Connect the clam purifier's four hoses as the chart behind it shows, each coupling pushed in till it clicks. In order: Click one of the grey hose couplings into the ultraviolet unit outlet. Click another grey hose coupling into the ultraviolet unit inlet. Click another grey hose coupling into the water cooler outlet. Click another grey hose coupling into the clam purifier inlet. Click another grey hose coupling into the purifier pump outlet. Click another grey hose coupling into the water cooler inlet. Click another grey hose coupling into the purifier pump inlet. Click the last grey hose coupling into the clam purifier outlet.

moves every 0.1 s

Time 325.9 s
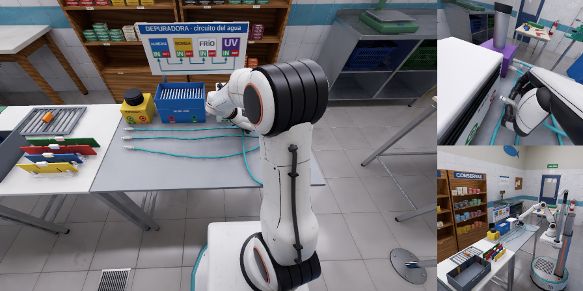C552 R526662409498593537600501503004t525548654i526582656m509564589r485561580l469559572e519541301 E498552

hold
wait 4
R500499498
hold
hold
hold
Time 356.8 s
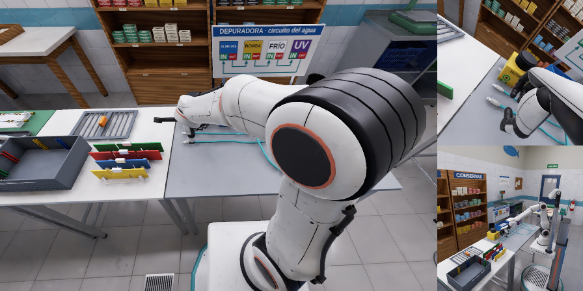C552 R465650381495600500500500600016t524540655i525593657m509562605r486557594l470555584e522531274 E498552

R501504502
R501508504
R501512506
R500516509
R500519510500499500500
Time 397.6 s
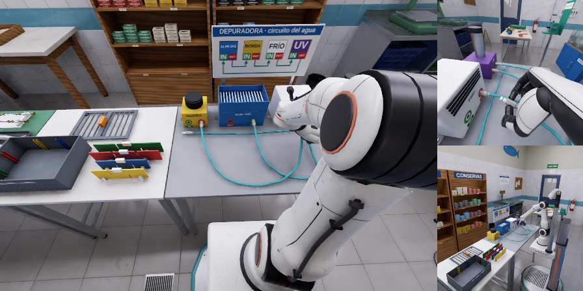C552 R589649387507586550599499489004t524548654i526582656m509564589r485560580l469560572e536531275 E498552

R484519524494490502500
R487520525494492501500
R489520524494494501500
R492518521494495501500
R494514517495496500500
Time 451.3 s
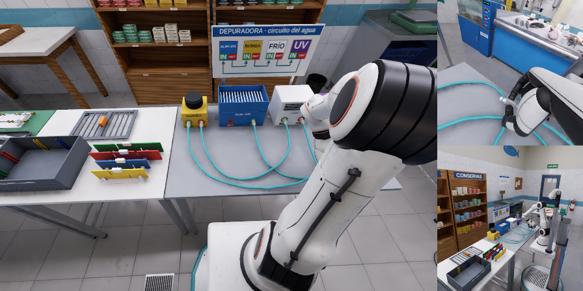C552 R609654338531594514533503406004t524548655i526582657m509564589r486560580l469560572e543534285 E498552

R462478520504482492500
R462478521505482492500
R462478521506482492500
R462480521505482492500
R462481521505482493500
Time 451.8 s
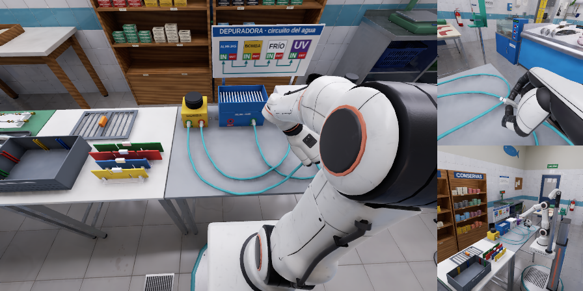C552 R588642351539586534564502423004t524548655i526582657m509564589r486560579l469560572e533530270 E498552

R461484522504482494500
R459488522503482495500
R456495522502483497500
R455501522501484500500
R453506522499483501500
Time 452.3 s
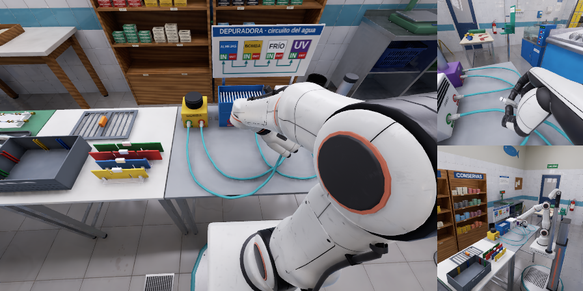C552 R564638365531582548585499447004t524548655i526582657m509564589r486560579l469560572e531529265 E498552

R452508522499484502500
R451509522499484502500
R451510522498483502500
R452510522498483502500
R454510522498484503500
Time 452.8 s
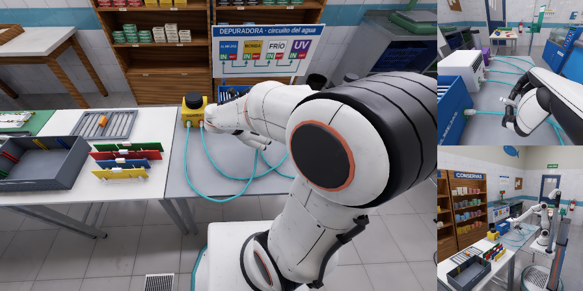C552 R536644377516583553597498475004t524548655i526582657m509564589r486560579l469560572e526530272 E498552

R457511523497486503500
R463513523496487502500
R472515523495489502500
R479518523494491502500
R483519524494493502500
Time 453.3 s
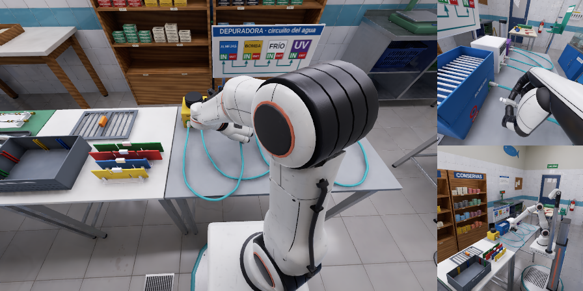C552 R518652389504588547600498495004t523548655i526582657m509564589r486560579l469560572e519534284 E498552

R486520524494494502500
R488518522494494501500
R490516518495495501500
R492511514496496501500
R496507509t503511496r500501500
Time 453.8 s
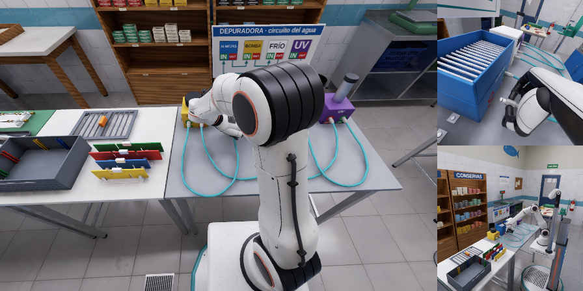C552 R512661399500592538600499503004t523548655i526582657m509564589r486560579l469560572e514539296 E498552

R499503504499499501500
hold
hold
hold
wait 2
R502499499
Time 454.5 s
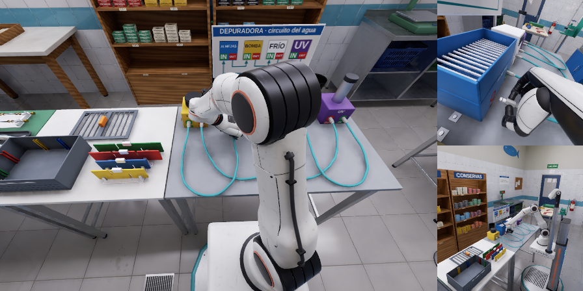C552 R511662400498593537600500504004t524548655i526582657m509564589r486561580l469560572e514540297 E498552

hold
hold
hold
R501499501498501500500
R501499503494503500500
R501500505489504500500
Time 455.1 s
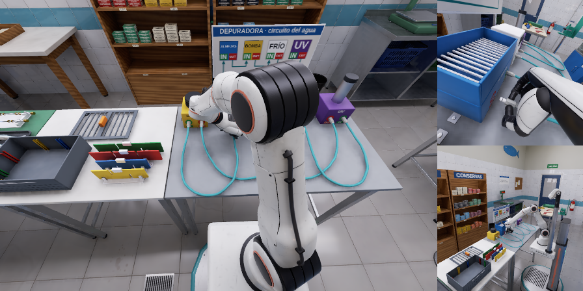C552 R512662400499594533600500502004t524548655i526582657m509564589r486561580l469560572e513541299 E498552

R500500507486505500500
R500501508487505500500
R500501508489504500500
R500500507493502500500
R500499506
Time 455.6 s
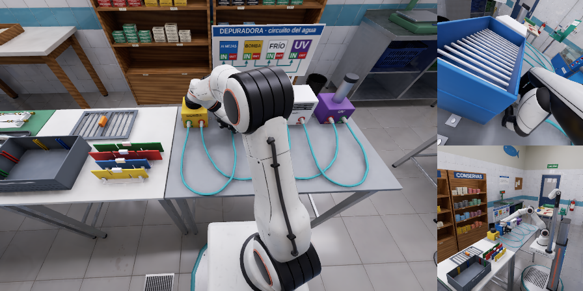C552 R512663403501599513600499495004t524548655i526582657m509564589r486561580l469560572e511548309 E498552

R501499504500500501500
R501499503
hold
hold
hold
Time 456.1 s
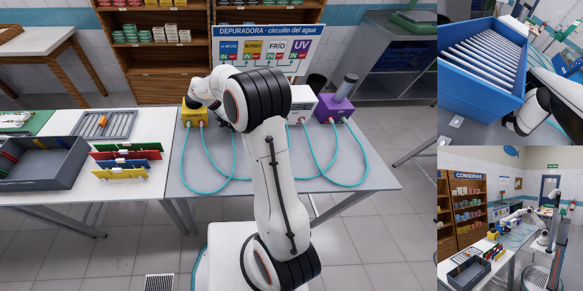C552 R511663405501599512600500494004t524548655i526582657m509564589r486561580l469560572e511549311 E498552

hold
hold
R500499501500501500500
R500499504t504517492i503484491m500500502l501499501
R500499505500496500500t505524487i505477486
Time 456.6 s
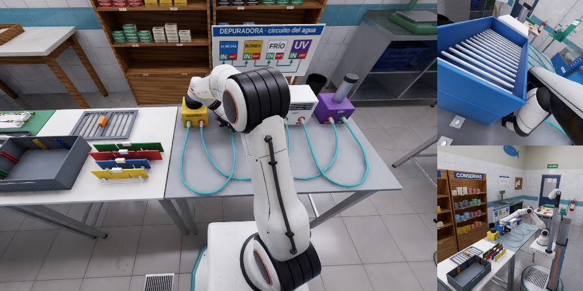C552 R511663406501599512600500494004t524548655i526582657m509564589r486561580l469559573e511550311 E498552

R501498506501490500500t505524487m500500501l501500500
R501497504507492500500t505524488i505476486m500500499
R501497501513497500500
R500496500516499500500
R500496500515500500500
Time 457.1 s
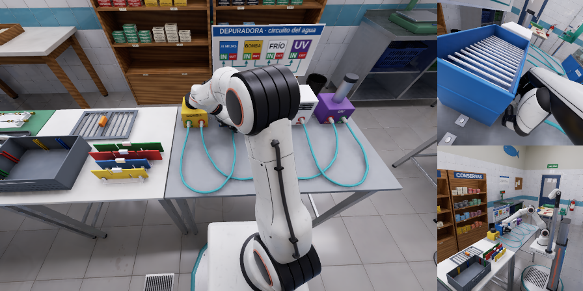C552 R512663408500596527600499503003t525549654i526582657m509564589r486561580l469559573e512545306 E498552

R499496502507502500500
R499495505498505500500
R499495508497506500500
R499495510499507500500
R499495511500507500500t505524488
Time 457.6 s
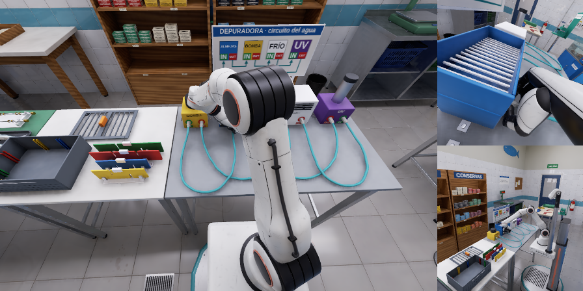C552 R512663409503596529600499494002t522550654i525582657m509564589r486561580l469559573e511547308 E498552

R499495512500507500500
R499497510500506500500
R499497510500505500500
R499497511500504501500
R499497512500503501500
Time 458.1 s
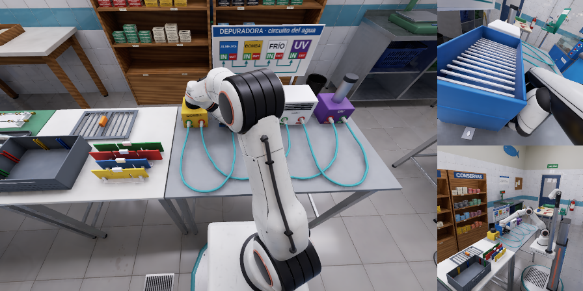C552 R511662411506596528598499482001t519551653i525583657m509564589r486561580l469559573e509551313 E498552

R500497508500502500500
hold
hold
R501497505500493500500t508519491i504478487m500500499r499501499l500500499
R501497501500487500500t508514494i504482490r499501498
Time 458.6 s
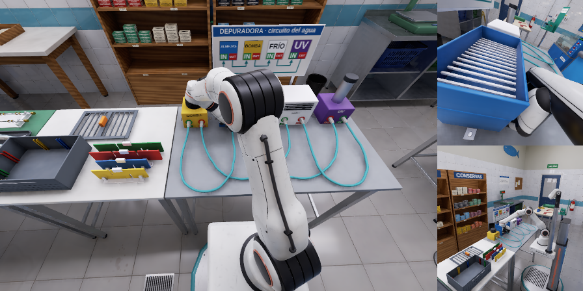C552 R511663411505596529599500483001t519551653i526582657m509564589r486561580l469559572e509551312 E498552

R501497499500485500500t507510496i502486493m500501499
R501497497499486500500t504507498i499490495
R501498498499490500500t502506498i498491496
R501498498t501506498i500493496m500500501
Rt501505498i501493497r500500501
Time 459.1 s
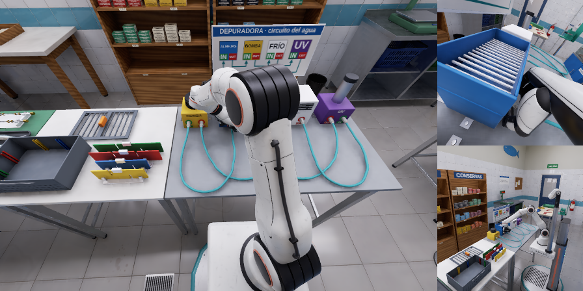C552 R511662410500596529600499503004t523548655i525583658m509565588r485561578l468559572e512546306 E498552

Ri501494497m500499501
Rt501504499i501495498
Rt500501499i500498499m500500499r500500499
Rt500499500i500501500m500501499
hold
R500499498t500498500i500502500
Rt500498499i500502499
Rt500494500i499507499m500499503r500499502l500499502
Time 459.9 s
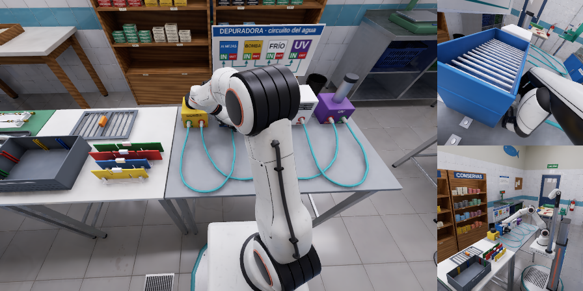C552 R511662410500596528600499503008t523546655i525585658m509565588r486561579l468559571e512546306 E498552

Rt501493500i499510499m500499508r500496504l500499504
Rt501496500i499507499m500499508r500499507l502496506
Ri500502499m500500508r500499505l502498508
Rm500499508r500499509l501499504
Rm500499507l500500502
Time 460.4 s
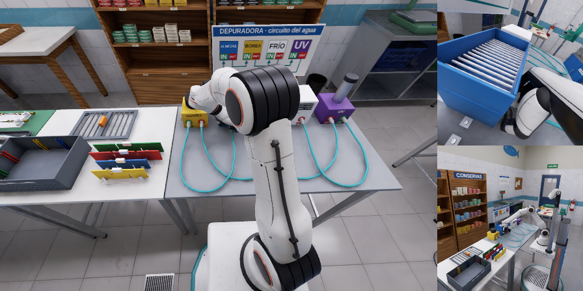C552 R511662410500596528600499503017t524540654i524594656m509563599r486558587l469556580e512546306 E498552

Rm500498506r500499506l500500502
Rr500500503
Rr500500502l501500502
Rl501500502
Rl501500502
Rl500500502
R501496498
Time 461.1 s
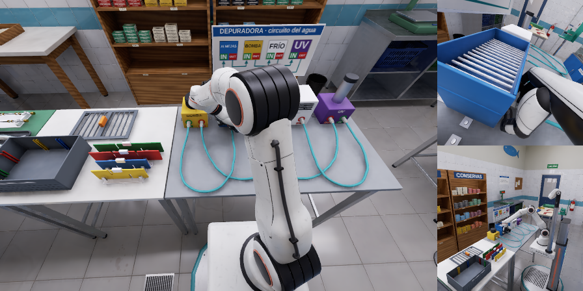C552 R511662410500596528600499503016t524540655i524593656m509561605r486557594l470556584e512546306 E498552

R501492496
R501486491501500500500
R501480487502501500500
R502471479504501500500
R502464471506501500500
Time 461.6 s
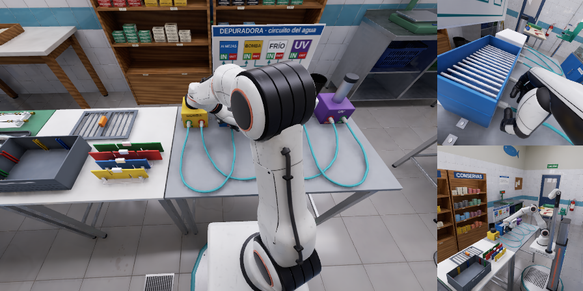C552 R511655405500595531600499502016t524540655i524593656m509561605r486557594l469556584e514540298 E498552

R502459463508502500500
R503458460509503500500
R505456461509503500500
R508454465508503500500
R513452472507503500500
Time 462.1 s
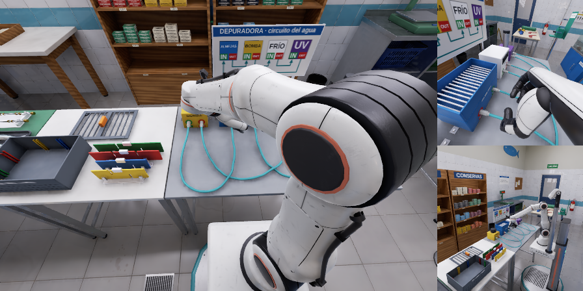C552 R513632387501588547600499499016t524540655i524593656m509561605r486557594l469556584e526530270 E498552

R517451481506503500500
R522449489505503500500
R526446494505503499500
R527446496505503499500
R527446497505503499500
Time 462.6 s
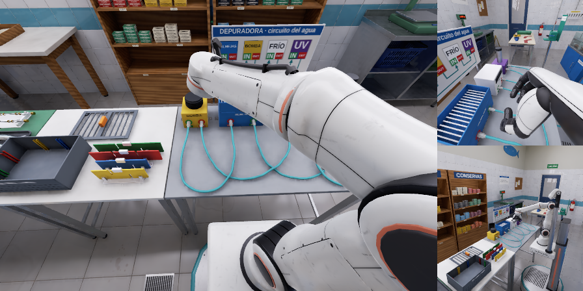C552 R525600379503582557600500494016t524540655i524593656m509561605r486557594l469556584e537530251 E498552

R527445497505503499500
R527444497506504499500
R527445497506504499500
R527446497505503499500
R528444497505503498500
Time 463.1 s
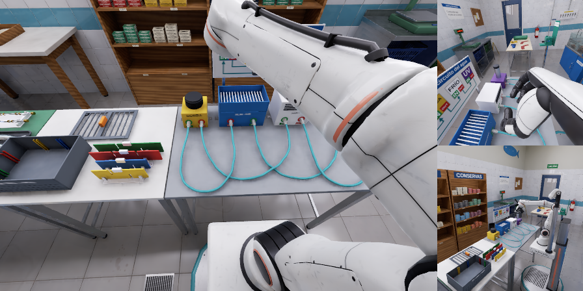C552 R540570377507576565599500489016t524540655i524593656m509561605r486557594l469556584e540531240 E498552

R528445497506503498500
R527446497506503499500
R526447497506503499500
R523453497505503499500
R518463498504502499500
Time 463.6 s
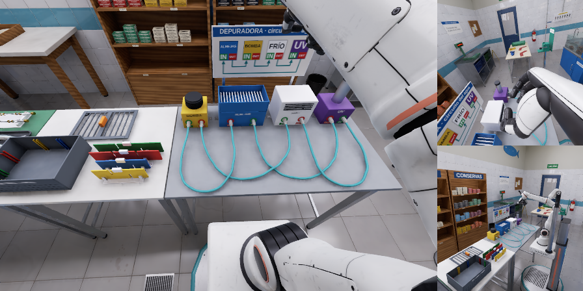C552 R554541375511569571599500485016t524540655i524593656m509561605r486557594l469556584e538532237 E498552

R513474499503501499500
R508485499503501499500
R504493500
hold
hold
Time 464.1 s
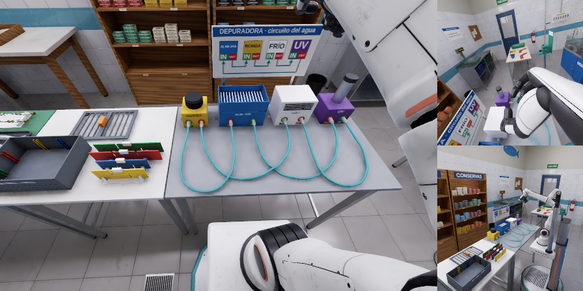C552 R558533375512567573599500483016t524540655i524593656m509561605r486557594l469556584e537532237 E498552

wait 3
R500500500
hold
R500501500
hold
hold
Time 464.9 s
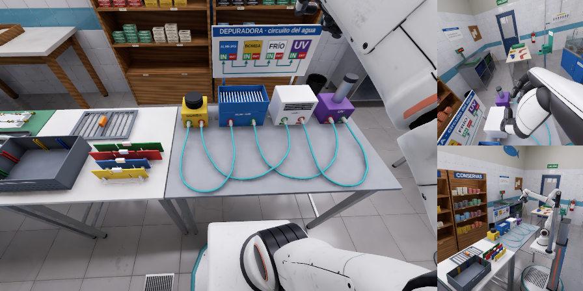C552 R558533375513567573599500483016t524540655i524593656m509561605r486557594l469556584e537532237 E498552

hold
hold
hold
hold
hold
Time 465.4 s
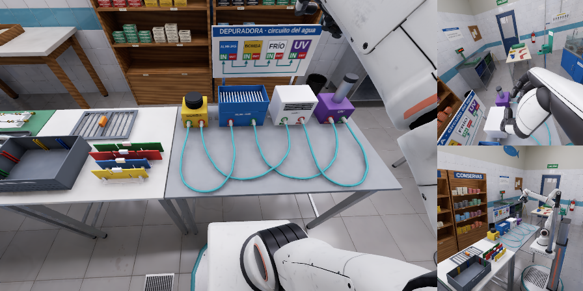C552 R558533375513567573599500483016t524540655i524593656m509561605r486557594l469556584e537532237 E498552

hold
hold
hold
hold
hold
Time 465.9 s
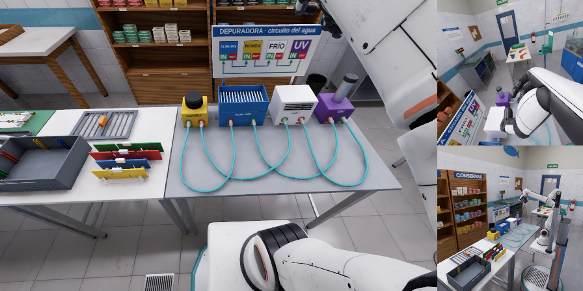C552 R558533375513567573599500483016t524540655i524593656m509561605r486557594l469556584e537532237 E498552

done
